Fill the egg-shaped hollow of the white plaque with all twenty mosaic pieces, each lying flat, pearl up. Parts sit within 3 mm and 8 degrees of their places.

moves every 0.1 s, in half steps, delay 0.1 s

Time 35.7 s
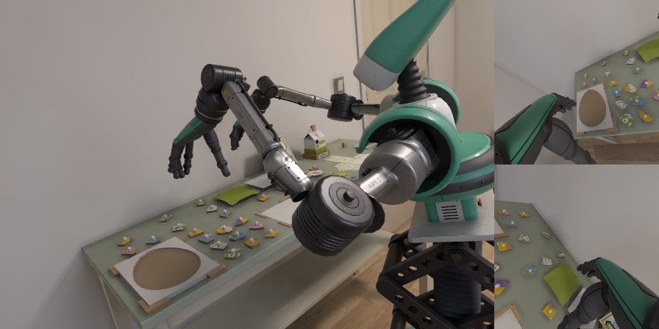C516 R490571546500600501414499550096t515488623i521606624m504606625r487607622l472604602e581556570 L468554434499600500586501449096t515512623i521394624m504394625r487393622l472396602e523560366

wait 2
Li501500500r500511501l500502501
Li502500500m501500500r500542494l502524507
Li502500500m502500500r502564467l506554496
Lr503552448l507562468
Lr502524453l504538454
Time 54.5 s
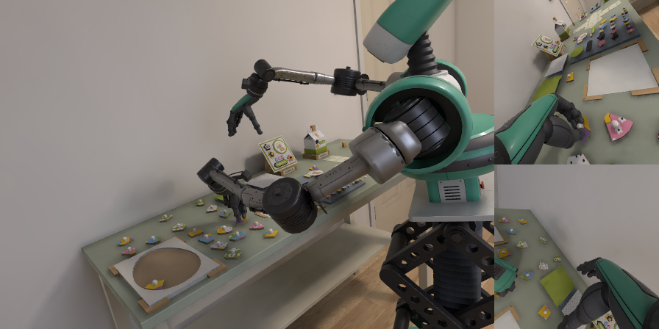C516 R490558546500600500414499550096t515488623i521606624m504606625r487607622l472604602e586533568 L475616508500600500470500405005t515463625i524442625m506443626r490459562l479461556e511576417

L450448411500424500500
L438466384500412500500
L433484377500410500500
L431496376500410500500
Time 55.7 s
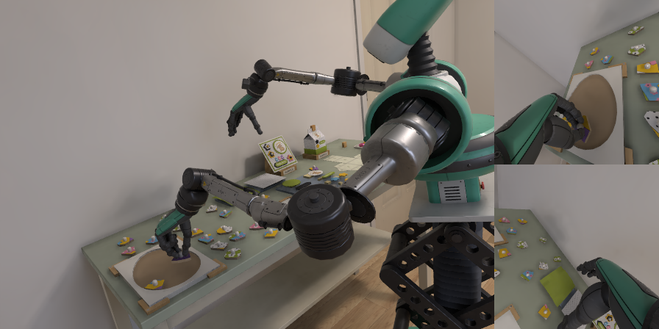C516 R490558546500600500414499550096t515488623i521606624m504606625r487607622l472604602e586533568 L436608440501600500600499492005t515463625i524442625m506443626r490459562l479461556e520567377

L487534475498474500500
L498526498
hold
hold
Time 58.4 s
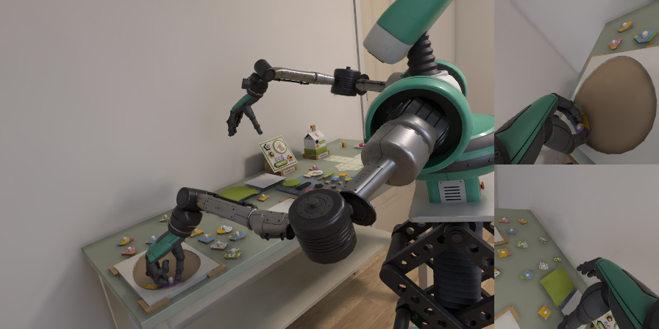C516 R490558546500600500414499550096t515488623i521606624m504606625r487607622l472604602e586533568 L433618434500600498600500503019t515471624i524437625m506437626r490459564l478461558e521569377

L507460504500504500500t500499500
L536444520502512500500t500498500
L567440539502520500500t500497500
L587456550502522498500
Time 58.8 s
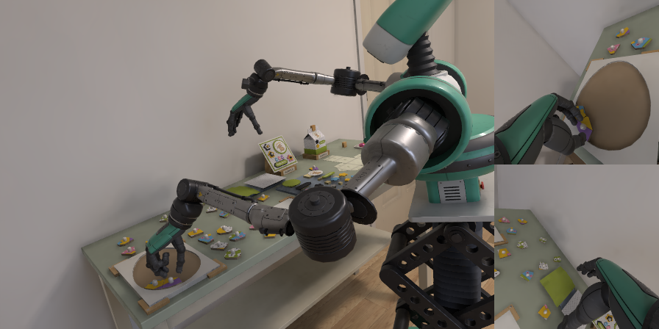C516 R490558546500600500414500550096t515488623i521606624m504606625r487607622l472604602e586533568 L438610436500600499600500497018t515471624i524437625m506437626r490459565l479461559e522566373

L589478550502522498500
L569494538502516498500
L544498524500510498500
L520500511
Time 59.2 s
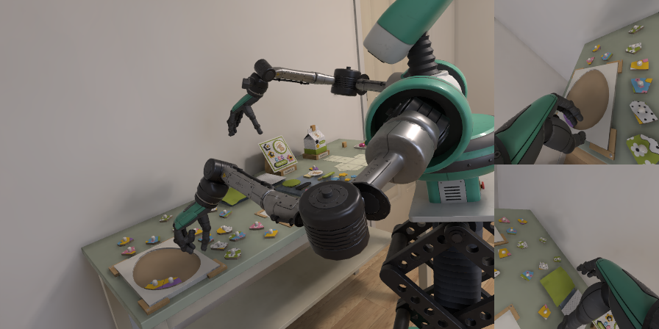C516 R490558546500600500414499550096t515488623i521606624m504606625r487607622l472604602e586533568 L453605445500600500599500484017t515469624i524437625m506437626r490459565l479461559e525563369

L507500504500502500500
hold
hold
hold
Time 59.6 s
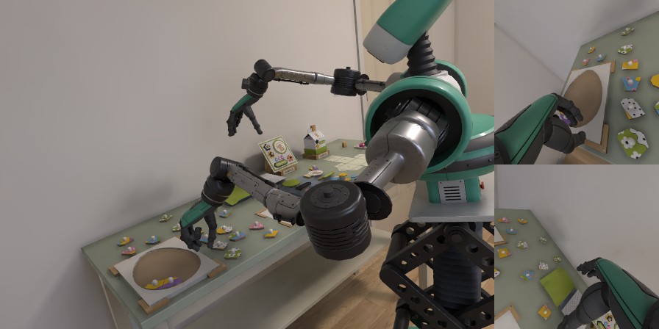C516 R490558546500600501414499550096t515488623i521606624m504606625r487607622l472604602e586533568 L455605446500600500598500483017t515469624i524437625m506437626r490459565l479461559e525563369

B500500496
B500499488
B500498479
B501498470
B501498462
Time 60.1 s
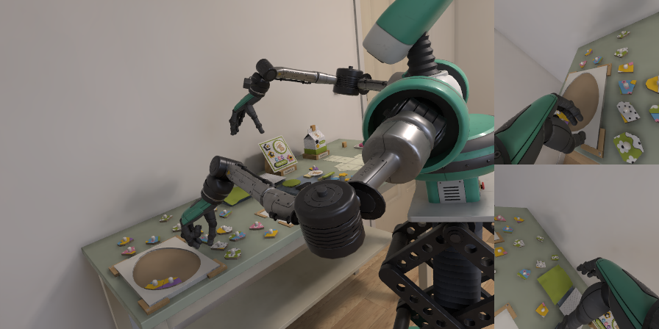C516 R494558551500600501416499554096t515488623i521606624m504606625r487607622l472604602e592533570 L455605453500600500598500479017t515469624i524437625m506437626r490459565l479461559e521563374

B501497454
B501496446
B501496439
B501495433
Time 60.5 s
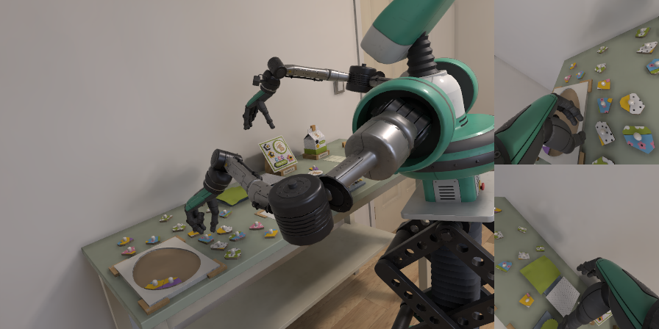C516 R508558569500600501424499565096t515488623i521606624m504606625r487607622l472604602e609533573 L455605476500600500594500466017t515469624i524437625m506437626r490459565l479461559e509563391

B501495428
B501495423
B501495419
B502494416
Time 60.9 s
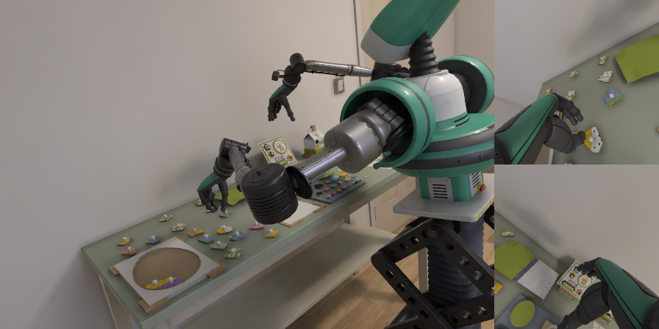C516 R534558591500600501439499579096t515488623i521606624m504606625r487607622l472604602e634533574 L463605511500600500585500447017t515469624i524437625m506437626r490459565l479461559e498563417

B502494414
B501494412
B501494412
L502498498 B501494413
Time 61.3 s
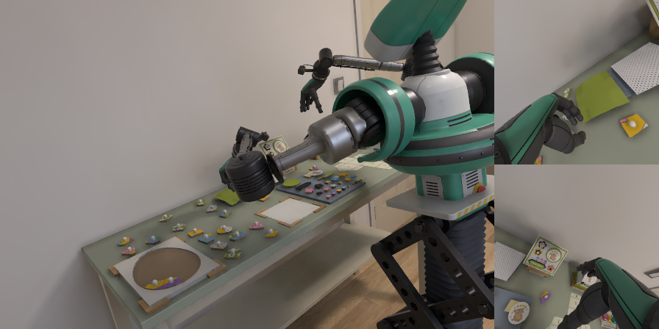C516 R569558609500600500460500592096t515488623i521606624m504606625r487607622l472604602e663533568 L481605549500600500569500428017t515469624i524437625m506437626r490459565l479461559e492563450

Le498492500 B502494415
B501494418
B501494421
B501495425
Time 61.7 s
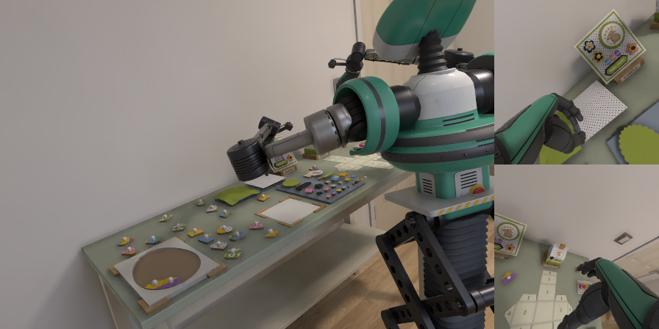C516 R607558618500600500483500599096t515488623i521606624m504606625r487607622l472604602e688533556 L507605581500600500550500413017t515469624i524437625m506437626r490459565l479461559e493562481

B502495430
B501496437
B501496443
B501497450
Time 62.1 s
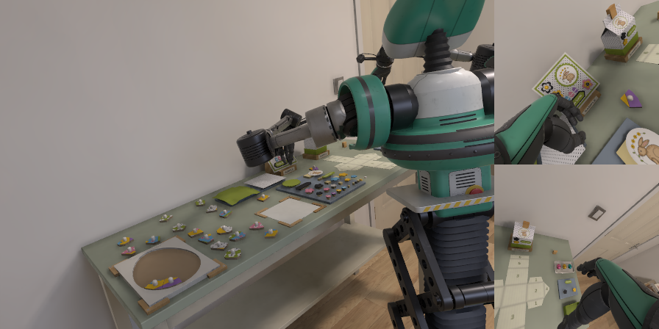C516 R638558618500600500503500600096t515488623i521606624m504606625r487607622l472604602e705533542 L534605601500600500532500405017t515469624i524437625m506437626r490459565l479461559e500562505

B501497458
B500498467
B500498475
B501499484
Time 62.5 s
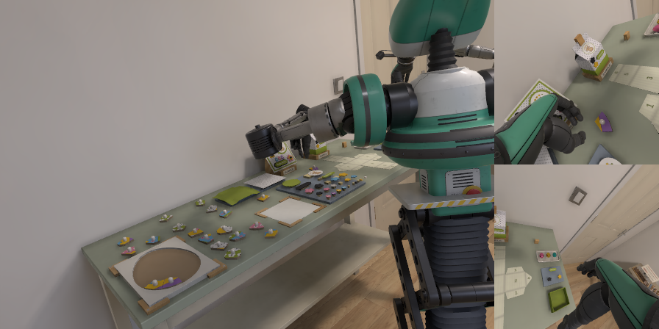C516 R657558615500600500514499599096t515488623i521606624m504606625r487607622l472604602e713533534 L551605610500600500521500402017t515469624i524437625m506437626r490459565l479461559e506562517

B501499492
hold
hold
hold
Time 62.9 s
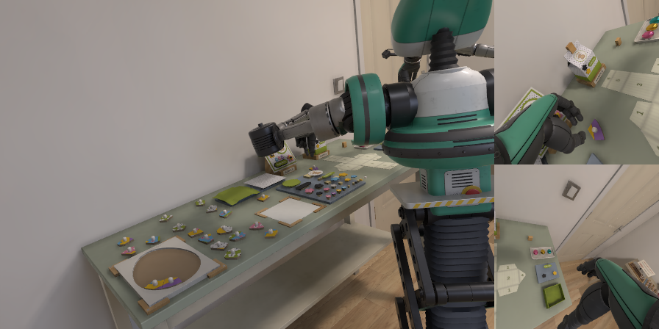C516 R660558615500600500516499599096t515488623i521606624m504606625r487607622l472604602e714533532 L554605612500600500519500402017t515469624i524437625m506437626r490459565l479461559e507562519

hold
hold
hold
L504508501500512500500
